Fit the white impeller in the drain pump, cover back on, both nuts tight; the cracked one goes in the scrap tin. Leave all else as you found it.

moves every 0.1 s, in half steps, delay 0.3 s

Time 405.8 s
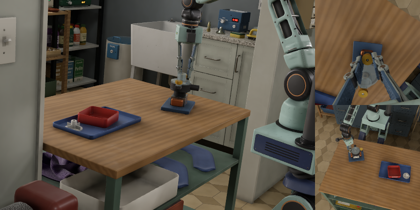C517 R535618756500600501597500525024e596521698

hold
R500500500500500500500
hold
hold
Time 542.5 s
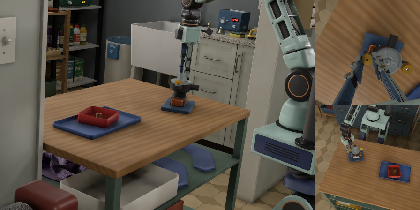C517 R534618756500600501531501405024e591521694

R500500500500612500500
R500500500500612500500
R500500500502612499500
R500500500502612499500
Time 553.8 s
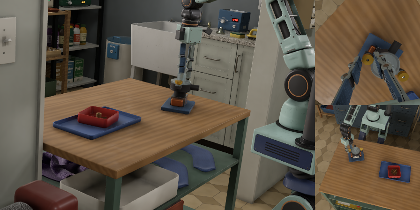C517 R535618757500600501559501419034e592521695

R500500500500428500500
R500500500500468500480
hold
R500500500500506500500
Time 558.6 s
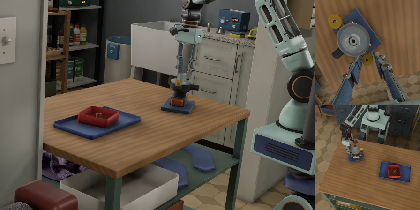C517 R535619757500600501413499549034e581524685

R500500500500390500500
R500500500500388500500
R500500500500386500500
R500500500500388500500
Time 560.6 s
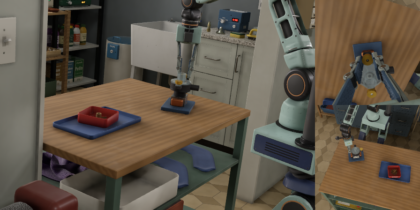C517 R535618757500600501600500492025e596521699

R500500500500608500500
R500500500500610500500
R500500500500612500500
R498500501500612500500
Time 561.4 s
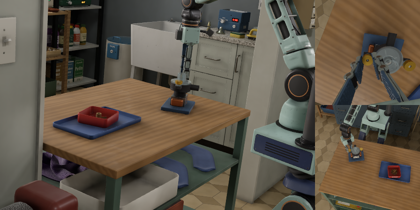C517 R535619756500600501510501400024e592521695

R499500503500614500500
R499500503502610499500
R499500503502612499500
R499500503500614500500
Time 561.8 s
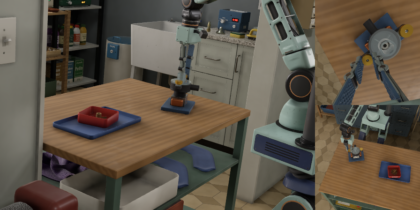C517 R535619756500600501432500426024e588522691

R499500504502612499500
R501500504502612499500
R501500504502612499500
R501500504502612499500
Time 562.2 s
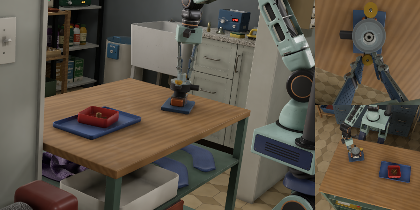C517 R535619756500600501400500501024e584522688

R501500504500612500500
R501500504500614500500e472512480
R503500501502612499500
R503500501502612499500
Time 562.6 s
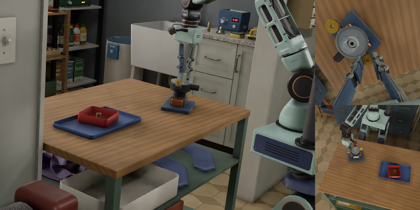C517 R534619756500600501433499574024e581523685

R503500501500612500500
R503500501500614500500
R503500501499606498500
R503500501499580498500
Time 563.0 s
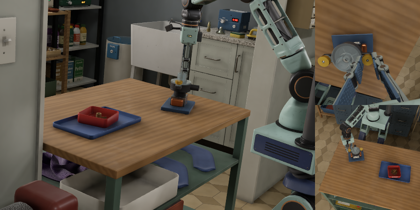C517 R534619756499600501510499599024e575526681

R502500499500550500510
R502500499500522500500
R502500499499508498500
hold
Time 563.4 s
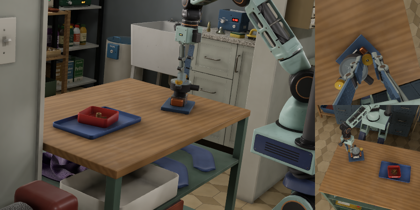C517 R535619756500600501570500571024e571529678

hold
R500500500
hold
hold
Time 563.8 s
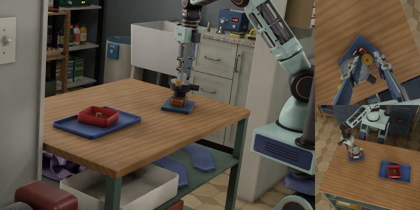C517 R535619756500600501575499566034e570529678

hold
R500500500500452500500
R500500500500406500500
R500500500500390500500
R500500500500388500500
R500500500500390500500
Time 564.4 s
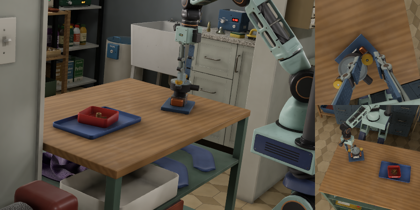C517 R535619756500600501557499582034e571529678

R500498500500390500500
R500500500500388500500
R500500500498388501500
R500500500498386501500
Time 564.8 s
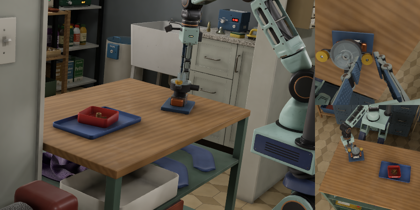C517 R535619756500600501488499599034e576525682

R498500501500388500500
R500500500500388500500
R500500500500388500500e512498511
R500500500500388500500
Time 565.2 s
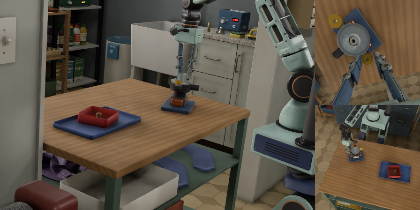C517 R535619757500600501413499549034e581523686

R497500499500388500500
R501500502500388500500
R500500500500388500500
R500500500500388500500
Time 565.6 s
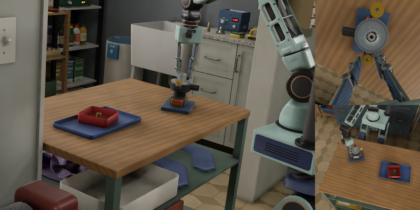C517 R535619756500600501405500468034e585522688

R500500500499388498500
R500500500499386498500
R500500500500386500500
R500500500500390500500
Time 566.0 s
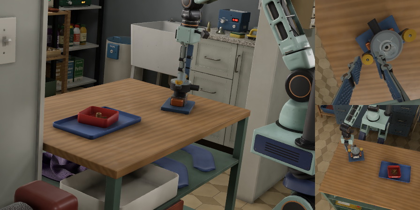C517 R535619757500600501460501408034e589522692

R500500500500388500500
R500500500498388501500
R502500499498388501500
R500500500500388500500
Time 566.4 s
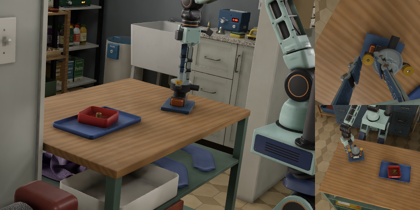C517 R535619757500600501542501409034e592522695

R499500498500396500500
R500500500500428500500
R501500502500466500480
hold
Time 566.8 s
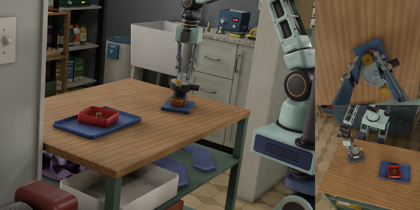C517 R534619756500600501595500470034e595522698

R499500498500506500500
R499500498500538500500
R499500498500572500500
R499500498500592500500
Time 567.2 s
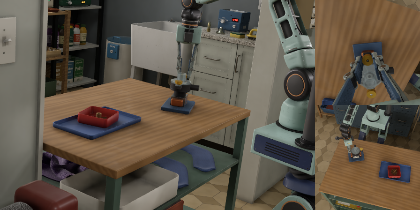C517 R535619757500600501600500493025e596522700

R499500498500600500500e481498481
R497500499500602500500
R498500501500604500500
R498500501500602500500
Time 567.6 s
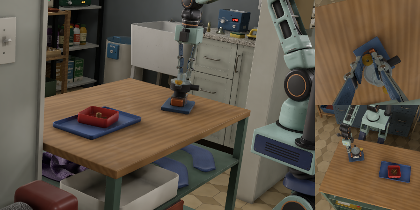C517 R535619757500600501582501443024e595522698

R498500501500604500500
R496500501502604499500
R496500501502602499500
R497500503500602500500
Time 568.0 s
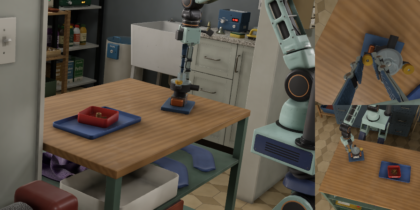C517 R535619756500600501518501402024e591521695

R497500503500602500500
R497500503502604499500
R497500503503602501500
R497500505503604501500
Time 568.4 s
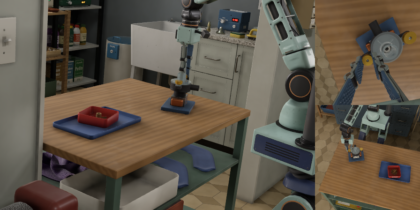C517 R535619756500600500445500417024e588522692

R497500505502604499500
R499500504502604499500
R499500504502604499500
R499500504502602499500
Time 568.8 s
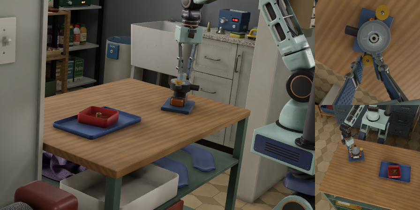C517 R535619756500600500402500478024e585522689

R501500504502604499500e477508480
R501500504502604499500
R501500504501604497500
R501500504501602497500
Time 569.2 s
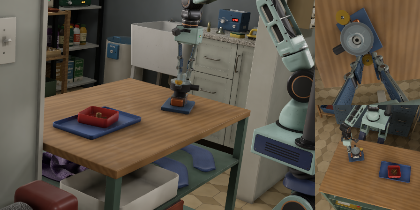C517 R534619756499600500415499552024e582523687

R503500503502600499500
R503500503502590499500
R503500501500572500500
R503500501499542498500
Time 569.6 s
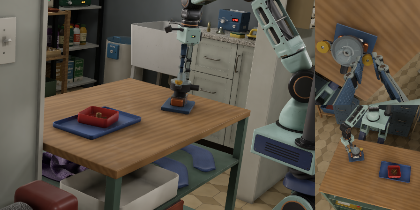C517 R534619756500600501474499597024e577525683

hold
R501500502502508499500
hold
hold
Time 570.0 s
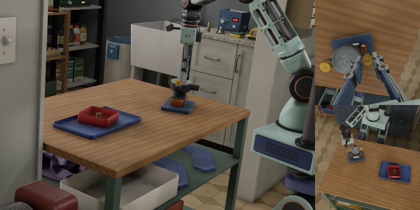C517 R535619756500600500515500599025e575526681

R501500502500504500511
hold
hold
hold
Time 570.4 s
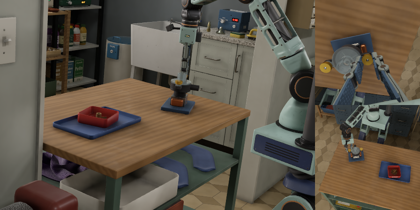C517 R535619756500600501516499599025e575526681

R499498498
R499486498
R500468500500496500500
R500448500500484500500
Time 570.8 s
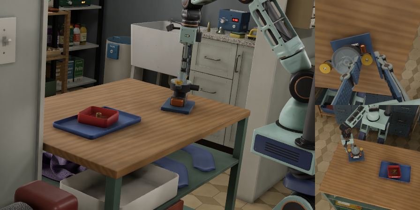C517 R535619757500600501517499598036e574527681

R501438496500474500500
R495440478500466500500
R490450457500464500500
R484472438500462500500
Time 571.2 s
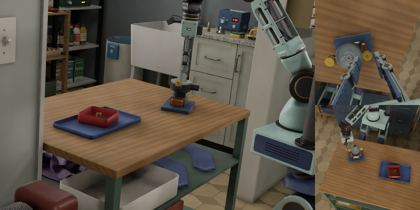C517 R535610756500600501510499600036e576525681

R482496426500460500500
R482514424499460498500
R485524429499462498500
R485534440500466500500
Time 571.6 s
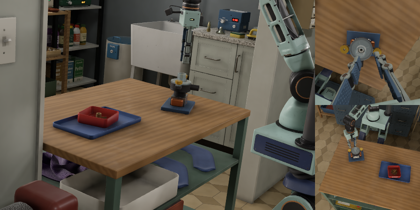C517 R533602748500600501486499599036e583520676

R490538457498470501500
R494536475498478501500
R498526494500486500500
R500514500
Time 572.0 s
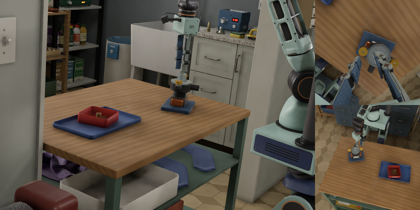C517 R529608732500600502456498590036e588516670

hold
hold
hold
R500506500
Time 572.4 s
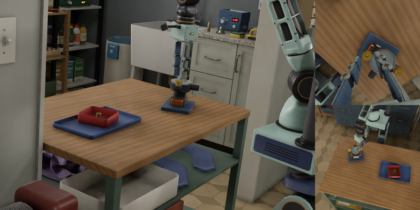C517 R528613730500600501448499586036e587517669

R499514498
R499522498
R500522500
R501520502
R500516500
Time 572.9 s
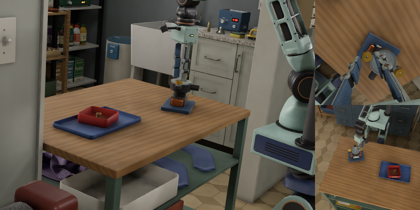C517 R528615730500600501449499586036e587517670

hold
R500502500
R500500500500498500478
hold
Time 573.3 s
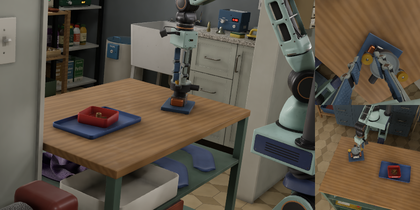C517 R528619730500600501449499586036e585518670

hold
hold
hold
hold
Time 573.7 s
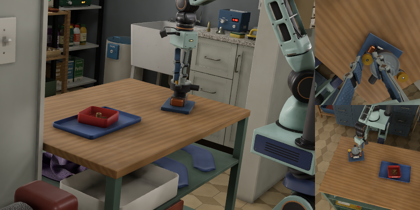C517 R528619730500600501448499585025e585518670

R500500500500506500500
R500500500500530500500
R500500500500558500500e489504487
R500500500501572502500
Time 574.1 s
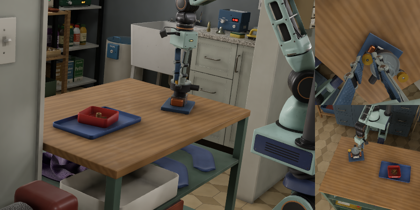C517 R528619730500600501448499585024e585518670

R500500500501576502500
R500500500500574500500
R500500500500566500500
R500500500500542500500
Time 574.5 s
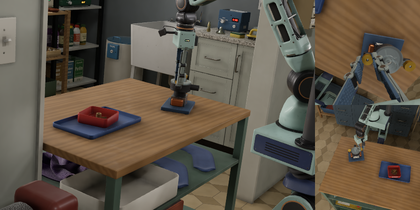C517 R528619730499600501486499599025e584518668

R500500500500518500500
hold
hold
R500500500500500500510
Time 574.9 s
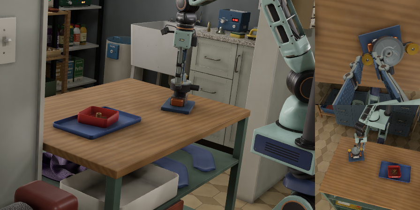C517 R528619730499600501522499597026e582519666

hold
hold
hold
R500496500
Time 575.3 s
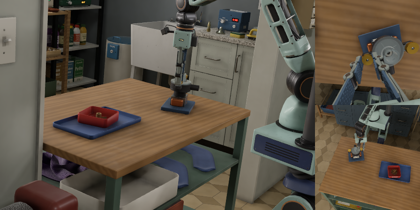C517 R528619730499600501523499597028e582519666

R502484499
R502470499
R502464499504488505500
R505462496510476511534
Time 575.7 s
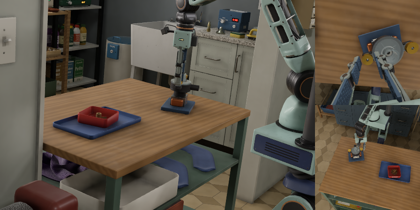C517 R528618730499600501523499597036e582519666

R512462492513470515500
R517462488513468515500
R522468484514468512500
R528472482514468512500
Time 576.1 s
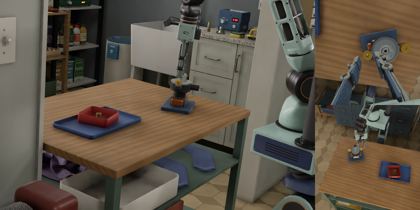C517 R529611730495600504515496599036e589515665

R531476479516468511500
R533480479516468511500
R531484477518470509500
R529486478518472509500
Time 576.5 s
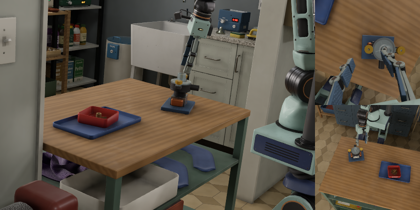C517 R534603726481597514489484598070e610509664

R522490484513480506500
R516494491508488504500
R505498496504494501500
hold
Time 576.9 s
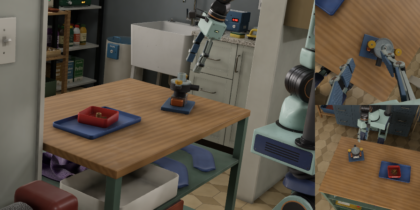C517 R541600721470593521470470591070e634508669

R500502500
hold
hold
hold
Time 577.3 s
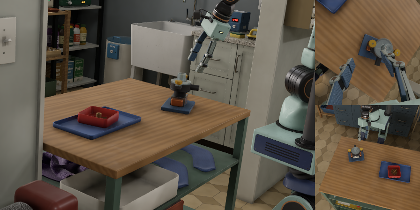C517 R542600720468592523467467588070e640509670

hold
hold
hold
hold
